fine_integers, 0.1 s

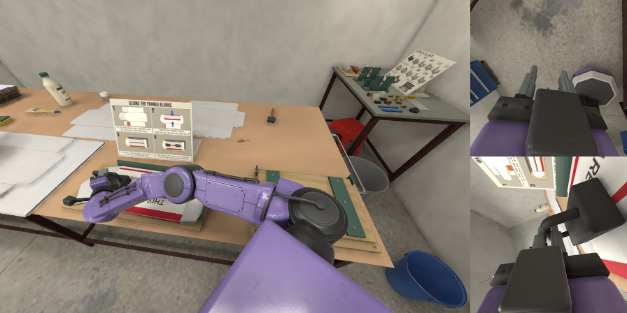R 773 -21 943, 94 -29 -16, -12 17 -98, 14. L 507 363 924, 1 34 -94, -3 -94 -34, 45. Base. Head -50 46. Camera 104 -60 1460, 45 -53 -72, -77 -64 0
77292,-2080,94285,-10383,16035,-12405,1371,50679,36296,92412,-27896,512,-113,4524,0,0,0,-8720,8032

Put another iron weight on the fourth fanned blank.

76982,-2135,94331,-10171,16030,-12348,0,50546,36227,92540,-27883,508,-135,4524,-2,2,-6,-8693,8037
